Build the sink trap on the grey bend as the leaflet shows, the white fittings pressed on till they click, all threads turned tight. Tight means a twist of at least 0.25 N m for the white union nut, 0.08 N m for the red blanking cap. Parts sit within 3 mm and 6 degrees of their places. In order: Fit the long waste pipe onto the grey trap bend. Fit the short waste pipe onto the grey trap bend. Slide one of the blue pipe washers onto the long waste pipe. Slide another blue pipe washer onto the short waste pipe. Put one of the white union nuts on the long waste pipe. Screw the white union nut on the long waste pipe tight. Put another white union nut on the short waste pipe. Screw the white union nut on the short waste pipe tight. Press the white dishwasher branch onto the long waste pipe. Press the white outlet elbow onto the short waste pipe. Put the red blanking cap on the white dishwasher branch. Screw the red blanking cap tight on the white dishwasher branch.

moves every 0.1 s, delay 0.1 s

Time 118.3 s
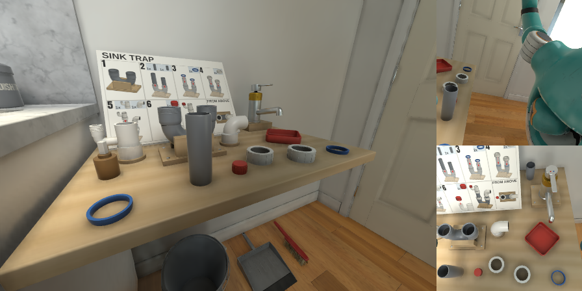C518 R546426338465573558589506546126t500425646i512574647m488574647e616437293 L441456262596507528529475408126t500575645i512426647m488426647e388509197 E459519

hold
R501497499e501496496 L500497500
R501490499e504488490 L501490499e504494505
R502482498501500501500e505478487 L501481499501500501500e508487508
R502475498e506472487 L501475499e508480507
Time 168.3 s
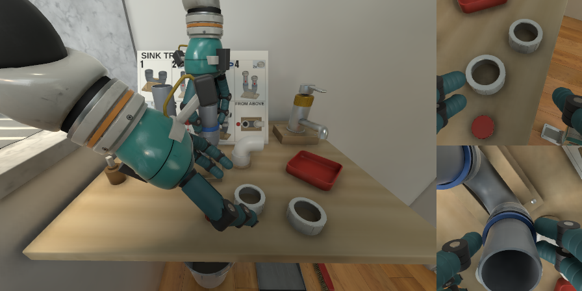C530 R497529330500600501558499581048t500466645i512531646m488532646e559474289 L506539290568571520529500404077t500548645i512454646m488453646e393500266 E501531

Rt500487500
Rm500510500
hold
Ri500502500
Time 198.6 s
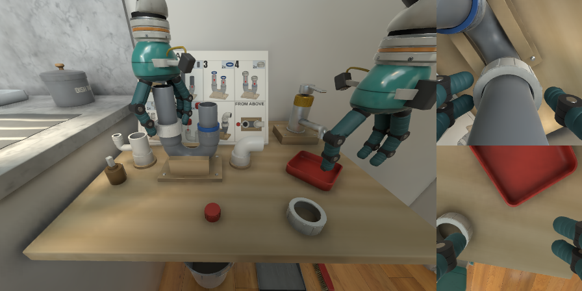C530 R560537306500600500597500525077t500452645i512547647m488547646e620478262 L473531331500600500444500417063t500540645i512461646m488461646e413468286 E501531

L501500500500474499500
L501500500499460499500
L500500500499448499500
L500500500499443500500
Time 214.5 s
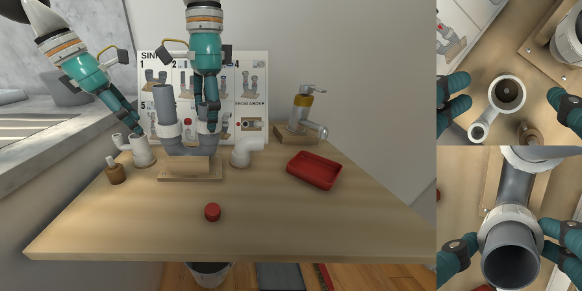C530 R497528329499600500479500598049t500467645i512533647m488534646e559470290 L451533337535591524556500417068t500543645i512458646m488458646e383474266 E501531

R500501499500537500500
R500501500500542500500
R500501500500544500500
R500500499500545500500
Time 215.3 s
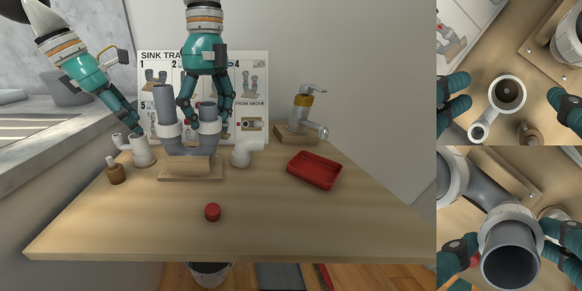C530 R497528330500600500585500553049t500467645i512533647m488533646e559471289 L451533337535591524556500417068t500543645i512458646m488458646e383474266 E501531

R501501499500545500500
R501501498500545500500
R501501498499544500500
R501501498499544501500
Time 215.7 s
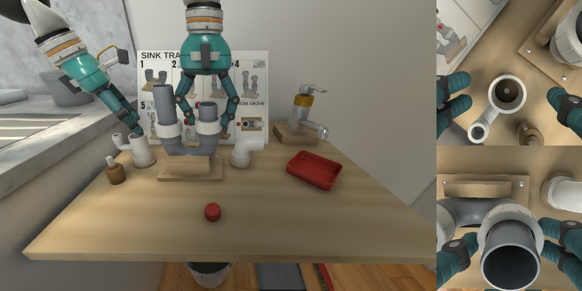C530 R497528330500600501599500488049t500466645i512532647m488533646e559472289 L451533337535591524556500417068t500543645i512458646m488458646e383474266 E501531

R500501498500544501500
R500501498499544500500
R500500498499545500500
R500500498500545500500
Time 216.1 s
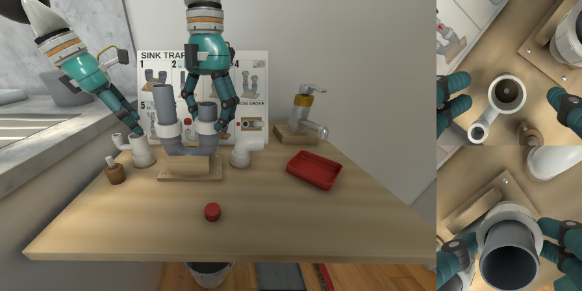C530 R497528330500600500571500430049t500466646i512532647m488533646e559473289 L451533337535591524556500417068t500543645i512458646m488458646e383474266 E501531

R500500498500544500500
R500501498499544501500
R499501498499544501500
R499501498500544500500
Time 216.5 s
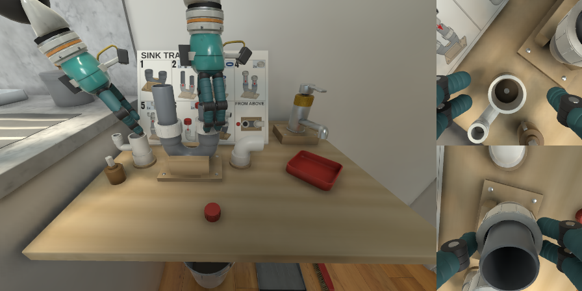C530 R497528330499600500512500401049t500465646i512532647m488532646e559474289 L451533337535591524556500417068t500543645i512458646m488458646e383474266 E501531

R499501498500544500500
R499500498499544500500
R499501498499545500500
R499501498500544500500
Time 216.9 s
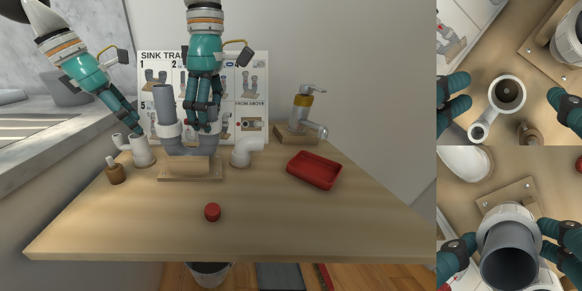C530 R497528330500600500448500414049t500465646i512531647m488532646e559474289 L451533337535591524556500417068t500543645i512458646m488458646e383474266 E501531

R499500498500539501500
R499501499500533501500
R499501499500520500500
hold
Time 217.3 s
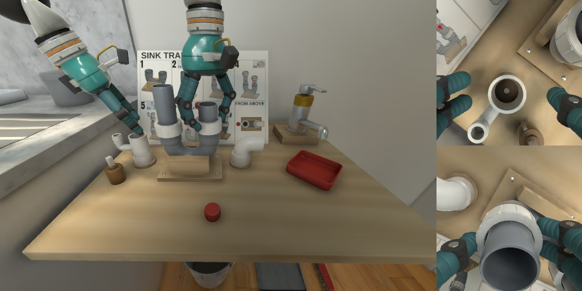C530 R497528330500600501412500453049t500466646i512532647m488532646e559475289 L451533337535591524556500417068t500543645i512458646m488458646e383474266 E501531

R499500499499501500500
hold
hold
Rt500514497i500491498m500490498
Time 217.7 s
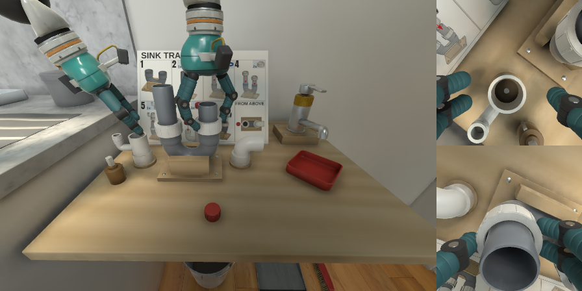C530 R497528330500600500410500455052t500463646i512532647m488533646e558475289 L451533337535591524556500417068t500543645i512458646m488458646e383474266 E501531

Rt500505499i500497499m500496499
Rt500499500i500501500m500501500
Rt500498500i500502500m500502500
R500501499t500497500i500503500m500503500
Rt500497500i500505500m500505500
R500500500t500496500i500506500m500505500
hold
Rt500499500
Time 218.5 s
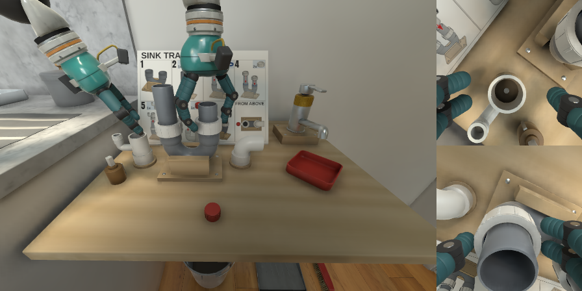C530 R497528329500600500411500455061t500460646i512537647m488538646e559475289 L451533337535591524556500417068t500543645i512458646m488458646e383474266 E501531

hold
R500500500500498501500
R500500500500486502500
R501500501501472504500
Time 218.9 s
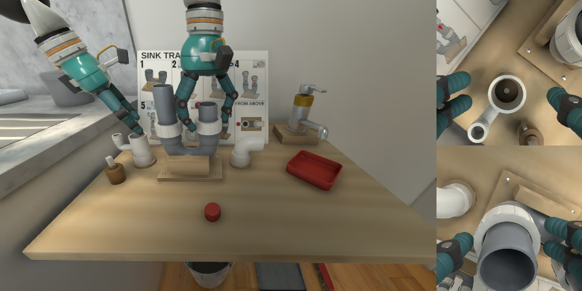C530 R497528329498600500415499447063t500459646i512539647m488539646e559475289 L451533337535591524556500417068t500543645i512458646m488458646e383474266 E501531

R501500501502459505500
R501500501503449505500
R500500500504445504500
R500501500505444501500
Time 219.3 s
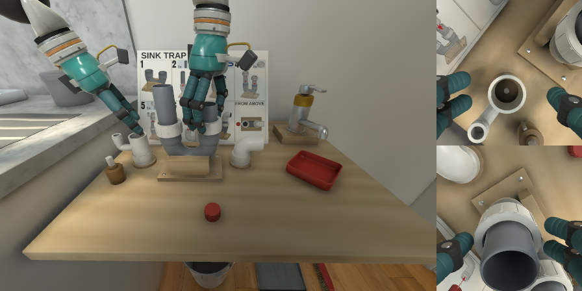C530 R497528329491600500471498404063t500459646i512539647m488539646e564475289 L451533337535591524556500417068t500543645i512458646m488458646e383474266 E501531

R500500500505444500500
R499499500505444500500
R499500500505444500500
R500501500505444500500
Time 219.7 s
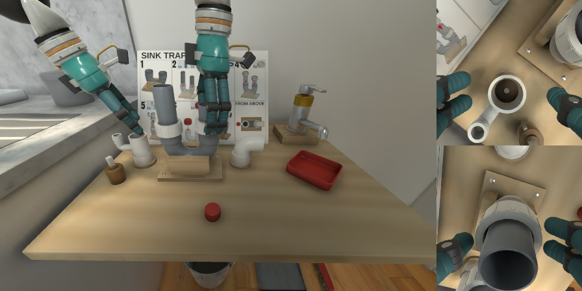C530 R496528329491600500552505415063t500459646i512539647m488539646e564474289 L451533337535591524556500417068t500543645i512458646m488458646e383474266 E501531

R500500500505444500500
R500500500505444499500
R500500499505444499500
R499500499505444500500
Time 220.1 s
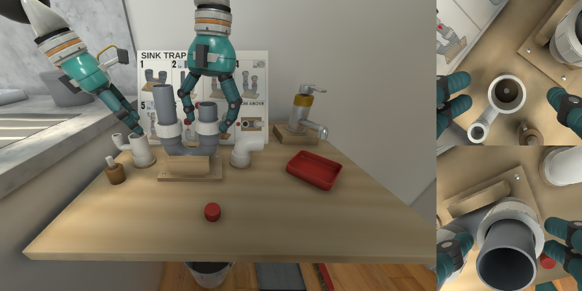C530 R496528329491600500598508484063t500459646i512539647m488539646e564473289 L451533337535591524556500417068t500543645i512458646m488458646e383474266 E501531

R500500500505444500500
R500500500505444500500
R500500500505444500500
R501500499505444500500e501502500
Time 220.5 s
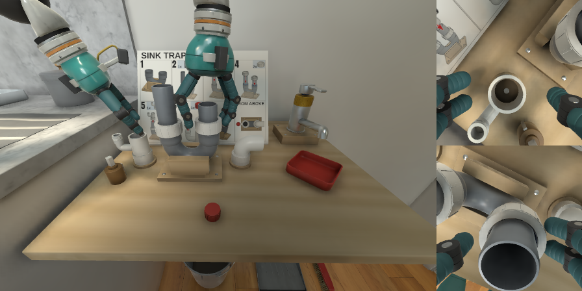C530 R496528329491600500577507563063t500459646i512539647m488539646e564472289 L451533337535591524556500417068t500543645i512458646m488458646e383474266 E501531

R501500499505444500500
R501500500505444500500
R500500501504444497500
R500500500503446494500
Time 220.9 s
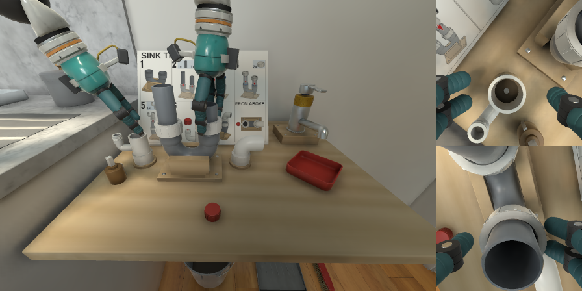C530 R497528329493600500503500600063t500459646i512539647m488539646e563471289 L451533337535591524556500417068t500543645i512458646m488458646e383474266 E501531

R499500500502454494500
R499500500501464495500
R500500500501480497500
hold
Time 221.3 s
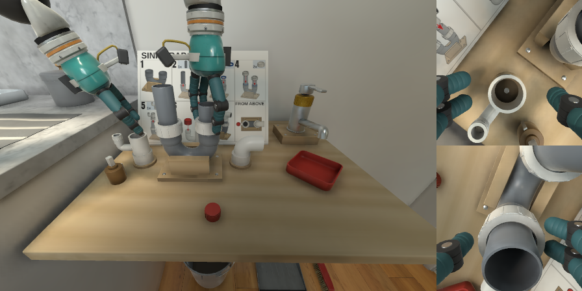C530 R497528329500600500452500588063t500459646i512539647m488539646e559469290 L451533337535591524556500417068t500543645i512458646m488458646e383474266 E501531

R500500500500499500500
hold
hold
Rt500504500i500496500m500496500
Rt500512500i500488500m500488500
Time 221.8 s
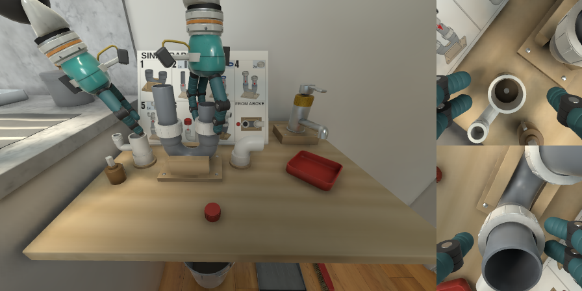C530 R497528329500600500451500587062t500460646i512539647m488539646e559469290 L451533337535591524556500417068t500543645i512458646m488458646e383474266 E501531

Rt500512500i500488500m500488500
Rt500501500i500500499m500499500
Rt500504498i500498499m500496499
Rt500511497i500492498m500491498
R501500500500503500500t500516496i500488498m500487497
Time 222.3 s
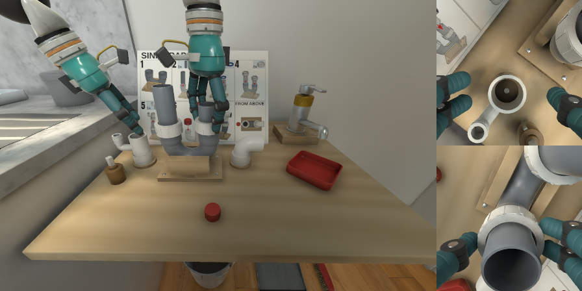C530 R497528329500600500451500587051t500466645i512534646m488535647e559469290 L451533337535591524556500417068t500543645i512458646m488458646e383474266 E501531

R500500500500514500500i500488498
R500500500500528500500t500517496i500485497m500484497
R500500499500542500500m500484497
R500500499500551500500
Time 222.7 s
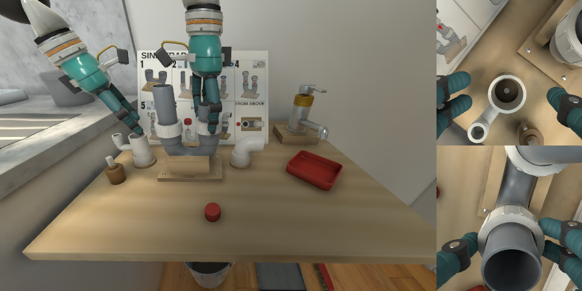C530 R496528329500600500488500599049t500467645i512533646m488534646e559470290 L451533337535591524556500417068t500543645i512458646m488458646e383474266 E501531

R500500499500555500500
R501500499500556501500
R501500499499556501500
R501500499499557500500
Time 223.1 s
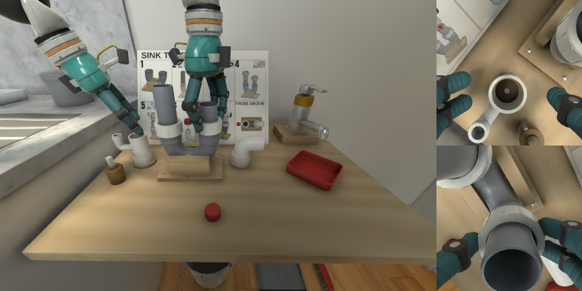C530 R496528330499600500566500575049t500467645i512533646m488534646e559470289 L451533337535591524556500417068t500543645i512458646m488458646e383474266 E501531

R500500498500557500500e499505500
R500500498500556500500
R500500498499556501500
R500500498499556501500
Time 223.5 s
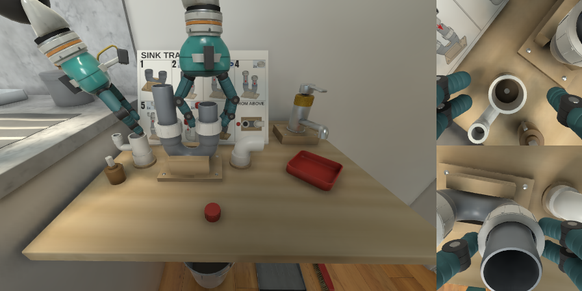C530 R496528330500600500600500499049t500467645i512533646m488534646e559472289 L451533337535591524556500417068t500543645i512458646m488458646e383474266 E501531

R500500497500556500500
R499500497500556500500
R499500497499556501500
R499500497499556501500
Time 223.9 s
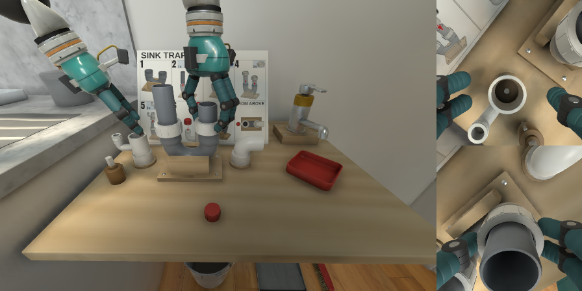C530 R497529330500600500565500424049t500466645i512532646m488533646e559472289 L451533337535591524556500417068t500543645i512458646m488458646e383474266 E501531

R499500498500556500500
R498500498500556500500
R498500498500556501500e500507499
R498500498500556501500
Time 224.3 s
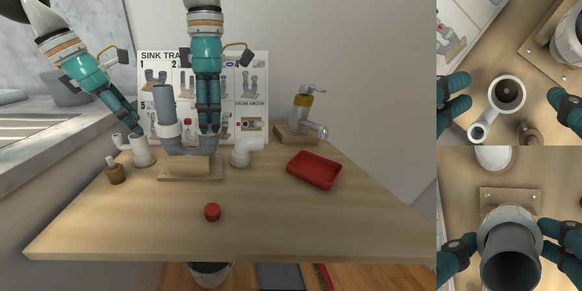C530 R497529330500600500486500401049t500466645i512532646m488533646e559474289 L451533337535591524556500417068t500543645i512458646m488458646e383474266 E501531

R498500499500556501500
R498500499500555500500
R498500499500547500500
R499500499500535501500
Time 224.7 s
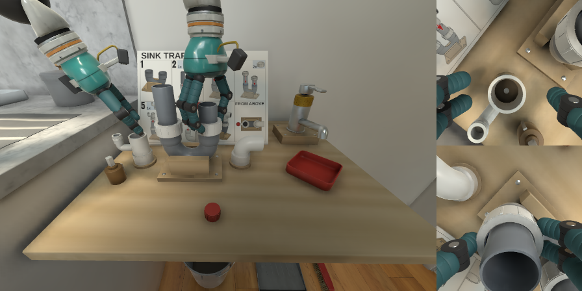C530 R497529330500600500420500441049t500466645i512532646m488533646e559476289 L451533337535591524556500417068t500543645i512458646m488458646e383474266 E501531

R499500500500519501500
R499500500500507500500
hold
hold
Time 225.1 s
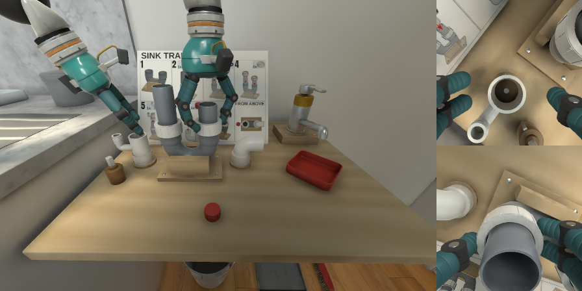C530 R497529329500600500410500456049t500466645i512532646m488533646e559476289 L451533337535591524556500417068t500543645i512458646m488458646e383474266 E501531

Rt500514497i500491498m500489498
Rt500505499i500497499m500496499
Rt500499500i500501500m500501500
Rt500498500i500502500m500502500
Rt500497500i500503500m500503500
Rt500497500i500504500m500505500
Rt500496500i500505500
hold
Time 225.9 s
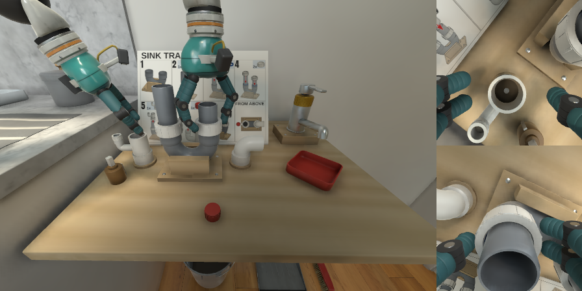C530 R497529329500600500410500456059t500461645i512536646m488538646e559476289 L451533337535591524556500417068t500543645i512458646m488458646e383474266 E501531

Ri500503500
hold
R500500500500497500500
R500500500500486502500
R501500500501472504500
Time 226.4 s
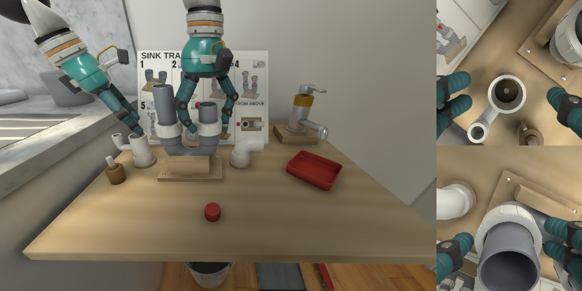C530 R497529329499600500413499451063t500459645i512539646m488539646e559476289 L451533337535591524556500417068t500543645i512458646m488458646e383474266 E501531

R501500500502458505500
R501500500503447505500
R500500501504442503500
R500500500504442501500
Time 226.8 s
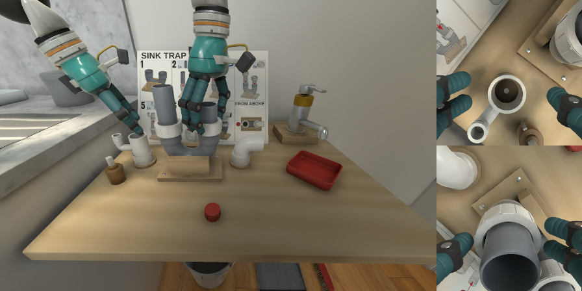C530 R497529330492600501463497407063t500459645i512539646m488539646e563476289 L451533337535591524556500417068t500543645i512458646m488458646e383474266 E501531

R499500500505442500500
R500500500505442500500
R500499500505441500500
R500499500505441500500
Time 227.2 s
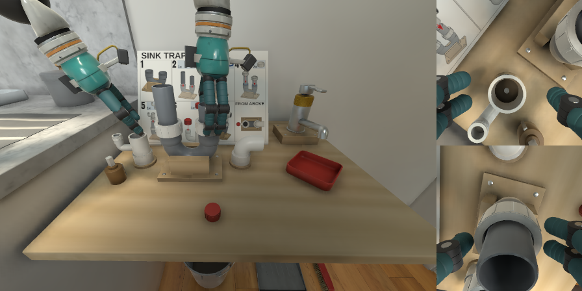C530 R497529329491600500548504412063t500459645i512539646m488539646e564474289 L451533337535591524556500417068t500543645i512458646m488458646e383474266 E501531

R499500500505442500500e499501500
R499501500505442500500
R500501499505442500500
R500499500506442500500
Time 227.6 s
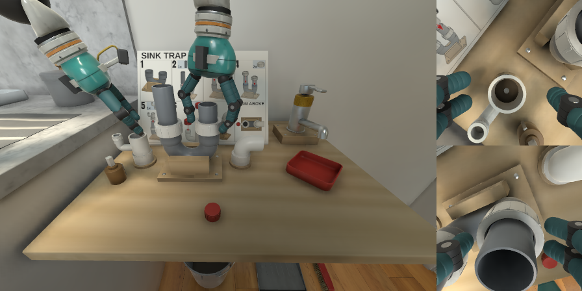C530 R497529329491600500598509482063t500459645i512539646m488539646e564474289 L451533337535591524556500417068t500543645i512458646m488458646e383474266 E501531

R500500500505441500500
R500500499505441500500
R500500499505442500500
R501500500506442500500
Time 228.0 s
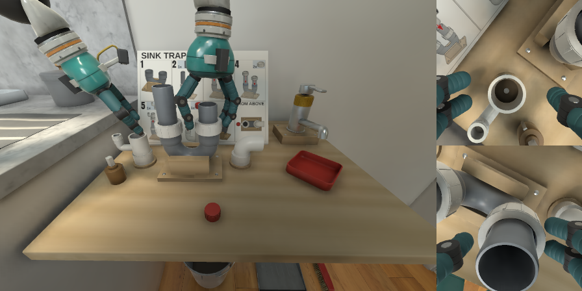C530 R497529329491600500576507565063t500459645i512539646m488539646e564473289 L451533337535591524556500417068t500543645i512458646m488458646e383474266 E501531

R501500500505442500500
R501500500505442499500
R500500500504442497500
R500500500503443495500
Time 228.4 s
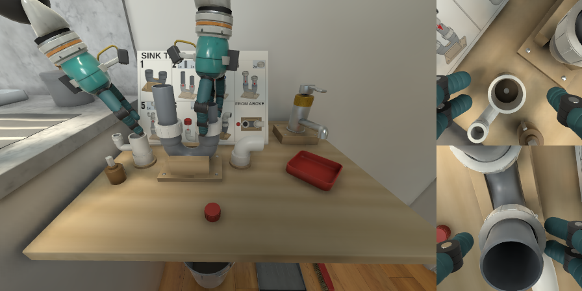C530 R497529329492600500498500600063t500459645i512539646m488539646e563471289 L451533337535591524556500417068t500543645i512458646m488458646e383474266 E501531

R499500500502452494500
R499500500502464495500
R500500500501480497500
hold
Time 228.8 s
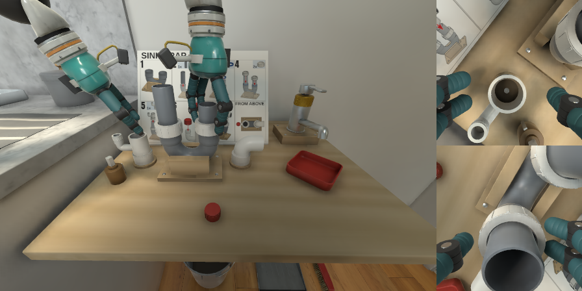C530 R497529329499600500438499579063t500459645i512539646m488539646e560469290 L451533337535591524556500417068t500543645i512458646m488458646e383474266 E501531

hold
R500500500500500500500
hold
Rt500504500i500496500m500496500
Rt500512500i500488500m500488500
Rt500512500m500488500
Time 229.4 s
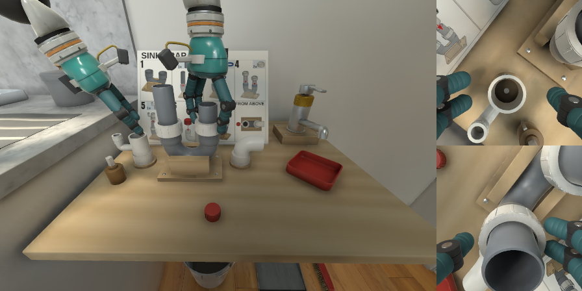C530 R497529329500600500436500577056t500463646i512536646m488536647e560469290 L451533337535591524556500417068t500543645i512458646m488458646e383474266 E501531

Rt500501500i500500501m500499500
Rt500502499i500498499m500497499
Rt500510497i500493498m500492498
R500500500500502500500t500516496i500487497m500487497
R500500500500514500500
R500499500500528500500t500517496i500485497m500484497
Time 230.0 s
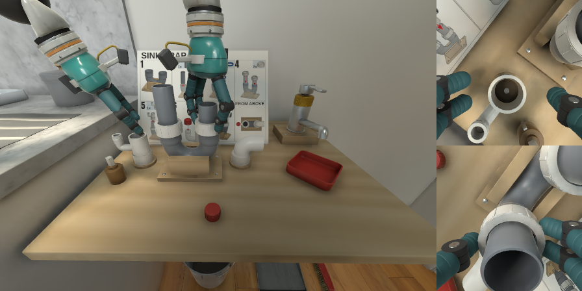C530 R497529329500600500440500580050t500467645i512533646m488534646e559469290 L451533337535591524556500417068t500543645i512458646m488458646e383474266 E501531

R500499500500543500500
R500500500500554500500e500505500
R500500499500558501500
R500499499500558501500
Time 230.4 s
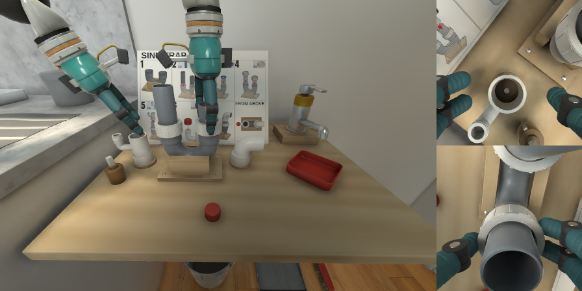C530 R497529329500600500504500600049t500467645i512533646m488534646e559471290 L451533337535591524556500417068t500543645i512458646m488458646e383474266 E501531

R500500499500558500500
R500500499500559500500
R501500499500559500500
R501500499500559500500
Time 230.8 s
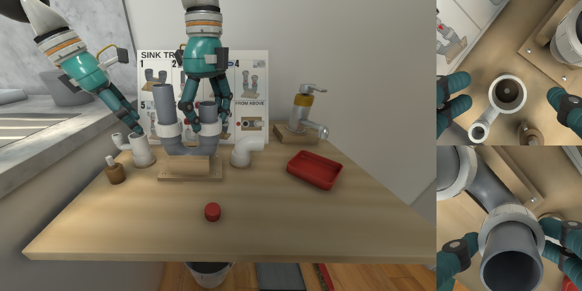C530 R496529329500600501580500560049t500467645i512533646m488534646e559471290 L451532337535591524556500417068t500543645i512458646m488458646e383474266 E501531

R501500499500559501500
R501500499500559501500
R500500498499558500500
R500500498499558500500
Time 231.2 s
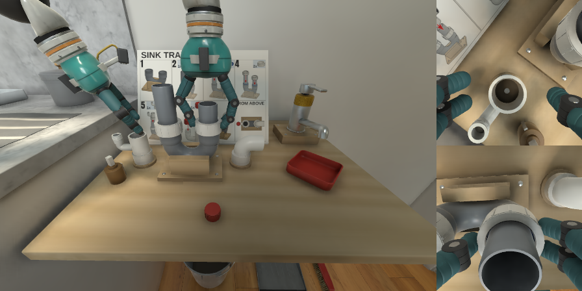C530 R497529330500600500597500476049t500467645i512532646m488533646e559472290 L451533337535591524556500417068t500543645i512458646m488458646e383474266 E501531

R500500498500559500500e500506499
R500500498500559500500
R500500498500558500500
R500500498500558501500
